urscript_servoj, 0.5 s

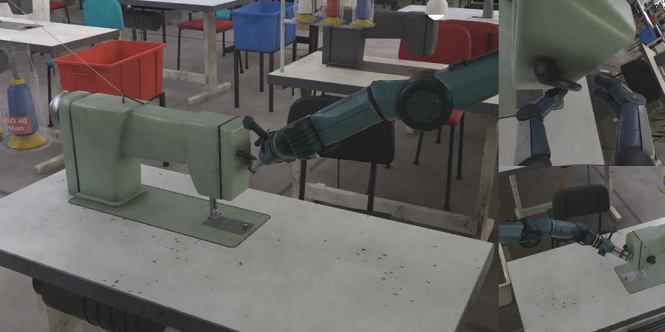R joints -58 49 106 15 95 -38 -26, 724 74 177, 73 -51 -46, -16 -77 61, 32, tips 0 -24 122, 10 22 123, -10 22 123. Torso joints 813. Camera 90 1220 685, 46 -80 -38, -87 -49 -1
servoj([-1.0161, 0.8566, 1.8581, 0.2636, 1.6543, -0.6684, -0.4493])
rq_move(179)
set_thumb([0.000, -0.024, 0.122])
set_index([0.010, 0.022, 0.123])
set_middle([-0.010, 0.022, 0.123])
set_torso([0.813])

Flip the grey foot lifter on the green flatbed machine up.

servoj([-1.0324, 0.8980, 1.8102, 0.3538, 1.6668, -0.5792, -0.3607])
rq_move(189)
set_thumb([0.000, -0.020, 0.121])
set_torso([0.815])
